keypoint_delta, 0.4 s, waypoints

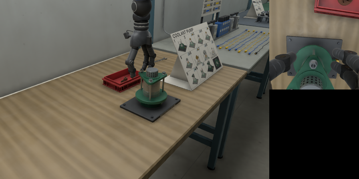R 25 369 902, -1 100 0, 64 1 77, 74, tips 0 -49 176, 15 47 178, -15 47 178. Base. Camera 520, 0 46 89, 100 0 0

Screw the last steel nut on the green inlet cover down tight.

R506484501496499496502499503t500500500i500500501m500500500
